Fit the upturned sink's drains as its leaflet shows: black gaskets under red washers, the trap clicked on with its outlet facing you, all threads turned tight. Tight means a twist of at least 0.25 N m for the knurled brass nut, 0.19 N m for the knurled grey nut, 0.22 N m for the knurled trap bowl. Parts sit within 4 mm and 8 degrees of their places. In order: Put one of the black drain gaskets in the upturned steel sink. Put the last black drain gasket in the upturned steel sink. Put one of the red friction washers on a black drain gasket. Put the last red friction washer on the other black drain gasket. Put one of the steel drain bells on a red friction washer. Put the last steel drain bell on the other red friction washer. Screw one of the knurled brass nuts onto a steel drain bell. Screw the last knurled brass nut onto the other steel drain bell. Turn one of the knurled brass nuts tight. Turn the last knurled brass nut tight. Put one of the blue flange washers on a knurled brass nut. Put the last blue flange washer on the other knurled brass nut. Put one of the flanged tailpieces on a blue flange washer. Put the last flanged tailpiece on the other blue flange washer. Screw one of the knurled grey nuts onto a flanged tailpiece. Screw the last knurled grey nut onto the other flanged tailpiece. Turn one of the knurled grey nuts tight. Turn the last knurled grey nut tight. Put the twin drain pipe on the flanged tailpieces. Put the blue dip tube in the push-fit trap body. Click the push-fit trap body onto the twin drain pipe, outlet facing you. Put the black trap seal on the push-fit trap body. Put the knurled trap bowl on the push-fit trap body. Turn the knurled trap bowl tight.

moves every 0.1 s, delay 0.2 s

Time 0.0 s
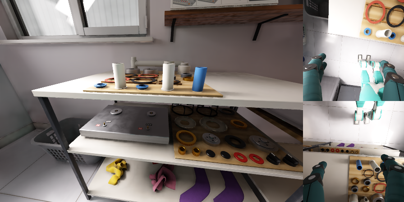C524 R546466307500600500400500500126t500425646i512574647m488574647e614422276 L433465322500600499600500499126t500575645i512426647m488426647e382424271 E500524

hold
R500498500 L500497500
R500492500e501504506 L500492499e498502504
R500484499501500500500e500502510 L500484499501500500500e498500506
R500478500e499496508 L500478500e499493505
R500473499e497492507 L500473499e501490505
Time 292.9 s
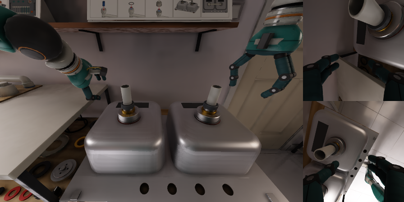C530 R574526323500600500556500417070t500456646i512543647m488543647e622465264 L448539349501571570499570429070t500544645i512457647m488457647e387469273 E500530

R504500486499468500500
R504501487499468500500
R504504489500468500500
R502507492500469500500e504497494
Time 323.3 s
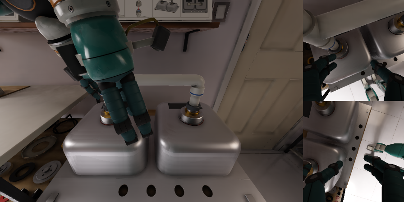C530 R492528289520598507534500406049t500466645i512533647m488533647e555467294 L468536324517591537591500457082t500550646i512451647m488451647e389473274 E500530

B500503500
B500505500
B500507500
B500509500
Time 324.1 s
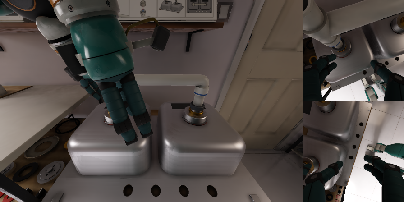C530 R492528289519598507534500406049t500466645i512533647m488533647e555467294 L468536324517591537591500458082t500550646i512451647m488451647e389473274 E500530

B501517499
L499500501 B500518499
B500519500
B500521500
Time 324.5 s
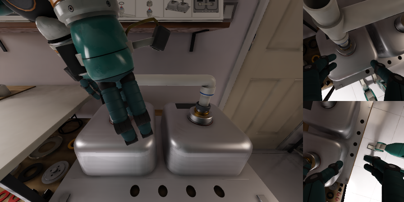C530 R492528289519598507534500406049t500466645i512533647m488533647e555467293 L468536324517591537591500458082t500550646i512451647m488451647e389473274 E500530

B500523500
B500524500
B501525500
B501526499
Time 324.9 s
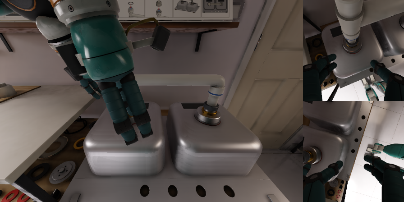C530 R492528289519598507534500406049t500466645i512533647m488533647e555467294 L467536324517591537591500458082t500550646i512451647m488451647e389473274 E500530

B501528499
B500529500
B500530500
B500531500
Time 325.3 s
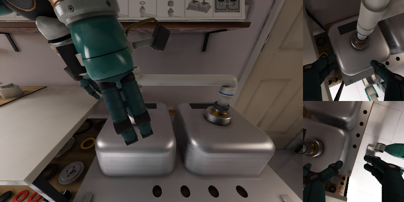C530 R492528289519598507534500406049t500466645i512533647m488533647e557467293 L467536324517591537591500458082t500550646i512451647m488451647e391473274 E500530

B501532499
B501533499
B501535500
B500536500
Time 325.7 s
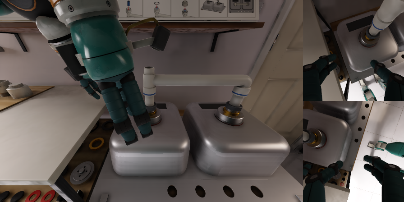C530 R492528289519598507534500406049t500466645i512533647m488533647e557467294 L467536324517591537591500458082t500550646i512451647m488451647e391473274 E500530

B500536499
B501537499
B501537500
B500538500
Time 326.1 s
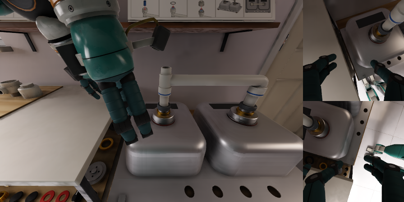C530 R492528289519598507534500406049t500466645i512533647m488533647e555467294 L467536324517591537591500458082t500550646i512451647m488451647e389473274 E500530

B500539499
B501539499
B501539500
B501540500
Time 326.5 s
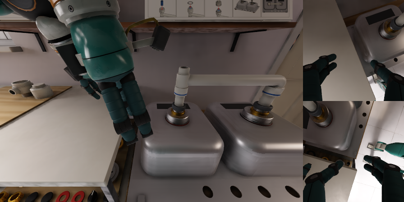C530 R492528289519598507534500406049t500466645i512533647m488533647e557467294 L468536324517591537591500458082t500550646i512451647m488451647e391473274 E500530

B501541499
B500541499
B500541500
B501540500
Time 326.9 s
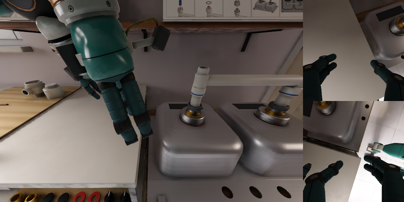C530 R492528289519598507534500406049t500466645i512533647m488533647e555467294 L468536324517591537591500458082t500550646i512451647m488451647e389473274 E500530

B501540499
B501541499
B500541500
B500541500
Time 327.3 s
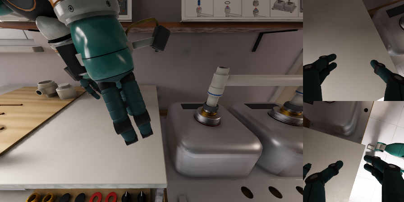C530 R492528289519598507534500406049t500466645i512533647m488533647e557467293 L467536324517591537591500458082t500550646i512451647m488451647e391473274 E500530

B501540499
B501540499
B501539500
B501539500
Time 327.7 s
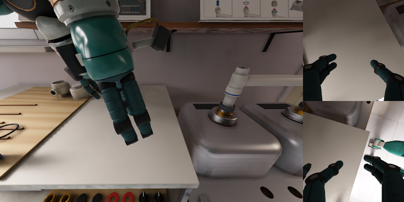C530 R492528289519598507534500406049t500466645i512533647m488533647e557467294 L468536324517591537591500458082t500550646i512451647m488451647e391473274 E500530

B500538499
B500538499
B501537500
B501536500
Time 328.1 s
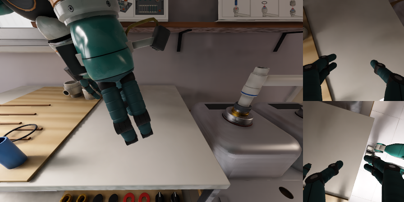C530 R492528289519598507534500406049t500466645i512533647m488533647e555467294 L468536324517591537591500458082t500550646i512451647m488451647e389473274 E500530

B500535499
B500535499
B501534500
B501533500
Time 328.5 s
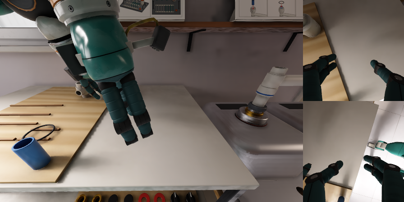C530 R492528289519598507534500406049t500466645i512533647m488533647e557467293 L468536324517591537591500458082t500550646i512451647m488451647e391473274 E500530

B500531500
B500530499
B501529499
B501528500
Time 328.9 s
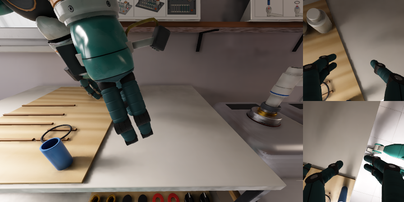C530 R492528289519598507534500406049t500466645i512533647m488533647e555467294 L468536324517591537591500458082t500550646i512451647m488451647e389473274 E500530

B500527500
B500526500
B500524500
B500523500
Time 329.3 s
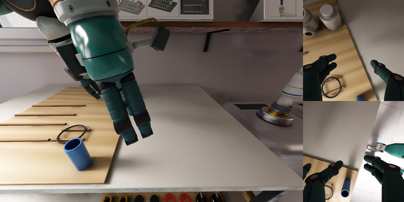C530 R492528289519598507534500406049t500466645i512533647m488533647e557467293 L468536324517591537591500458082t500550646i512451647m488451647e391473274 E500530

B501522499
B501520499
B500518500
B500517500
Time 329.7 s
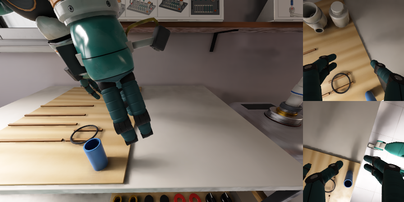C530 R492528289520598507534500406049t500466645i512533647m488533647e555467294 L468536324517591537591500458082t500550646i512451647m488451647e389473274 E500530

B500515500
B500514500
B500512500
B500510500
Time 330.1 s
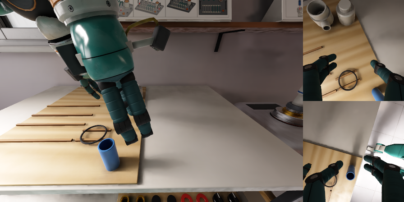C530 R492528289519598507534500406049t500466645i512533647m488533647e555467294 L468536324517591537591500458082t500550646i512451647m488451647e389473274 E500530

B500509500
B501507500
B501505500
B500504500
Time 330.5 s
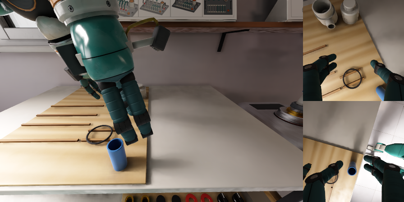C530 R492528289520598507534500406049t500466645i512533647m488533647e555467294 L468536324517591537591500458082t500550646i512451647m488451647e389473274 E500530

hold
hold
hold
hold
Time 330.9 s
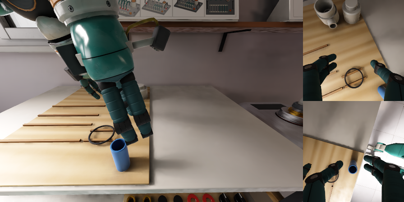C530 R492528289520598507534500406049t500466645i512533647m488533647e555467294 L468536324517591537591500458082t500550646i512451647m488451647e389473274 E500530

hold
hold
R494504499 L498500512
R488509498500499500500 L496500527
R482514497 L494500540
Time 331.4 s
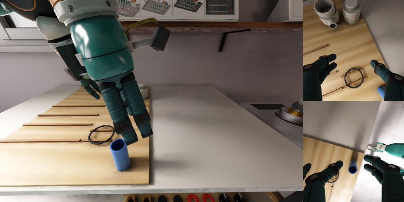C530 R492528289519598507534500406049t500466645i512533647m488533647e554467294 L467536325517591537591500458082t500550646i512451647m488451647e390473274 E500530

R480515496500499500500 L493499547
R483513496 L492499550500499500500
R488508498 L492499551
R494504499 L493500551
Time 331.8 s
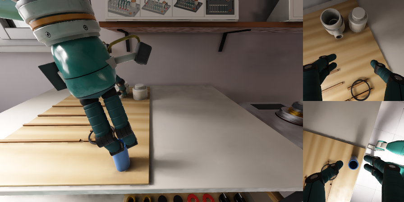C530 R485534288520598507535500406049t500466645i512533647m488533647e548470293 L465536340517591537591500458082t500550646i512451647m488451647e394473277 E500530

R498502499500499500500 L493499548
L494499538
L496499526
L498500513
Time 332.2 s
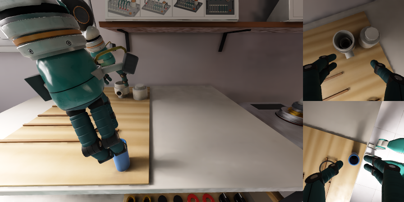C530 R482536287520598508536500407049t500466645i512533647m488533647e544472292 L462536362517592537591500459082t500550646i512451647m488451647e405475284 E500530

hold
L499500501
hold
hold
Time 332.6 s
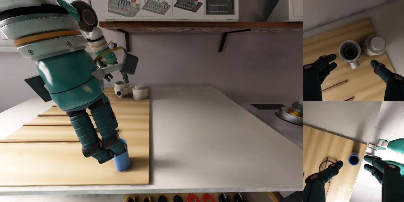C530 R482536287520598508536500407049t500466645i512533647m488533647e545472292 L461535370517591537591500459082t500550646i512451647m488451647e410475286 E500530

hold
R501506500 L501507506
R502512500 L501513513500499500500
R502515500 L501515515
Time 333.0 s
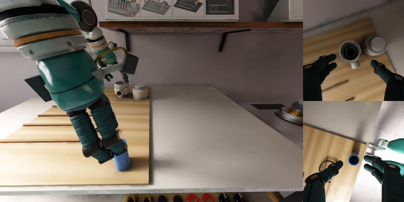C530 R482537287520598508536500407049t500466645i512533647m488533647e545472292 L461536371517591537591500459082t500550646i512451647m488451647e411476287 E500530

R500514501 L501512513
R500513500 L500510511500500500500
R500511499 L500509509
R500507500 L500506506
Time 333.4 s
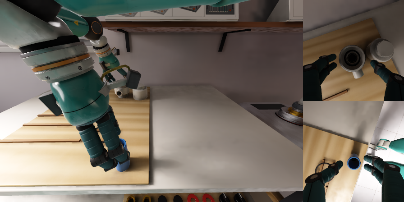C530 R482543287520598507536500407049t500466645i512533647m488533647e545476291 L461542377516591537592500460082t500550646i512451647m488451647e418479289 E500530

L500502502
hold
hold
Rt500504500i500496500m500496500 Lt500496500i500504500m500504500
Rt500505500i500495500m500495500 Lt500495500i500505500m500505500
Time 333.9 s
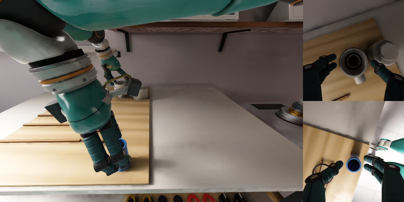C530 R482545287520598508536500407049t500466645i512533647m488533647e545476291 L461543378516591537592500460082t500550646i512451647m488451647e420480289 E500530

Rt500505500i500495500m500495500 Li500505500
Rt500505500i500495500m500495500 Li500505500m500505500
Rt500505500i500495500m500495500 Lt500498500i500505500m500505500
Rt500505500i500495500m500495500 Li500505500m500505500
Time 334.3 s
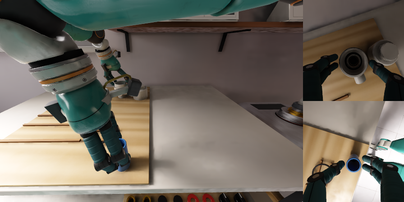C530 R482545287520598508536500407040t500471646i512528647m488528647e545476291 L461543378516591537592500460073t500546646i512456647m488455647e420480289 E500530

Rt500505500i500495500m500495500 Lt500497500i500505500m500505500
Rt500505500i500495500m500495500 Lt500496500i500505500m500505500
Rt500505500i500495500m500495500 Lt500495500i500505500m500505500
Rt500500499i500495500m500500499 Lt500495500i500505500m500505500
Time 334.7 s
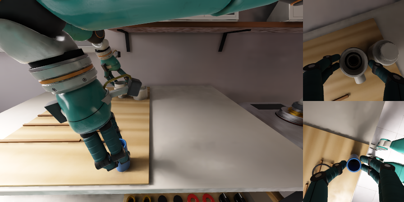C530 R482545287520598508536500407029t500476646i512522647m488523647e545476291 L461543378516591537592500460066t500544646i512461647m488461647e420480289 E500530

Rt500505498i500497499m500497499 Lt500501500i500499500m500505500
Rt500511496i500493497m500492497 Li500499500m500505500
Rt500517494i500489496m500488496 Lm500505500
Rt500517494i500488496m500487496 Lm500505500
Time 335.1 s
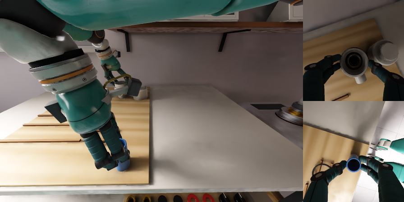C530 R482545287520598508536500407026t500478645i512520647m488522646e545476291 L461543378516591537592500460063t500544646i512462647m488464647e420480289 E500530

Lt500500499m500505500
Ri500488496 Li500501500m500501500
Lt500492500i500505500m500505499
Lt500485499i500510499m500510498
Lt500482498i500513498m500514497
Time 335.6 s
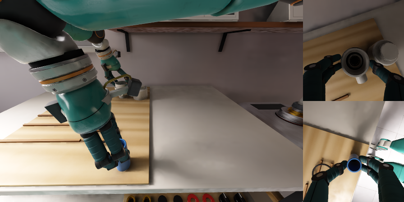C530 R482545287520598508536500407024t500479645i512520646m488521646e545476291 L461543378516591537592500460064t500546645i512463647m488466647e420479289 E500530

Lm500515497
Lt500482497i500513497m500517496
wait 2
R501488501 L500494494
R504476504 L501487487
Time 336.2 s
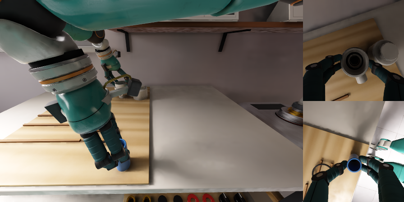C530 R482545287520598508536500407024t500479645i512520646m488521646e545476291 L461543378516591537592500460059t500542645i512466646m488466647e420479289 E500530

R513469513 L501482481
R523468522500501500500 L504481476
R527466528 L507480471
R529465529 L510478467
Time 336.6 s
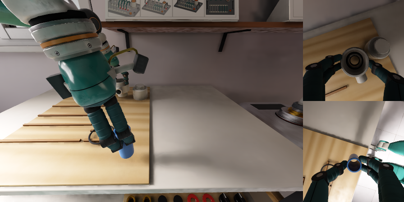C530 R486535291519598508536500407024t500479645i512520646m488521646e548471293 L462538372516591538592500460059t500542645i512466646m488466647e414477288 E500530

R529465528 L512476466
R529465528e527469498 L516474468
R529466529e525467496 L520472471
R530465530 L521471474
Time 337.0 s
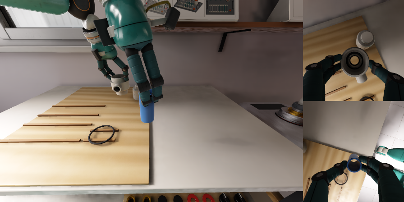C530 R499519303519598508536500407024t500479645i512520646m488521646e561462294 L466528357516591538592500460059t500542645i512466646m488466647e404471284 E500530

R530466529 L522471475
R529465529e519471492 L523471475
R529465529e516471491 L522470475
R529465529 L522470474
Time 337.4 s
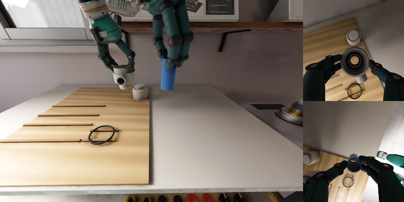C530 R513502318519598507536500407024t500479645i512520646m488521646e574447291 L477514344516591537592500460059t500542645i512466646m488466647e403463284 E500530

R529466528e510480492 L522471475
R529466529e507477491 L523472475
R528465529e503480493 L521471476
R527468527e501486495 L519474478500499499500
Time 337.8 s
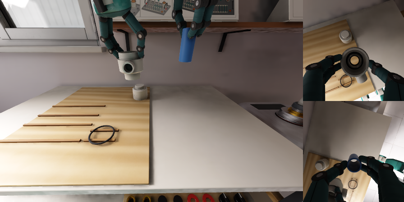C530 R525489329519598508536500407024t500479645i512520646m488521646e578440288 L485503334516591537592500460059t500542645i512466646m488466647e406458285 E500530

R522474521e499487495 L515480483
R515481515e497487495 L511486488
R507490508e497491497 L505493494
R502498502
